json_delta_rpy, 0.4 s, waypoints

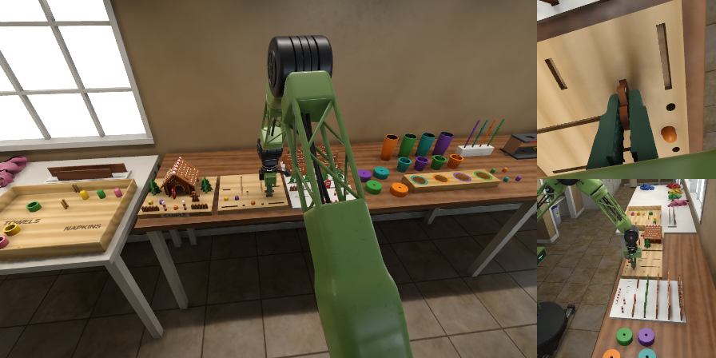R 886 89 26, 0 0 -100, -100 0 0, 9. Base. Camera 27 185 757, 80 -9 -60, -11 -99 0

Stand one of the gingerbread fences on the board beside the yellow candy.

{"arm": {"position": {"x": 0.0, "y": 0.0, "z": 0.2}, "grip": 0.21}, "base": {"forward": 0.0, "left": -0.1, "turn_left": 0.0}}
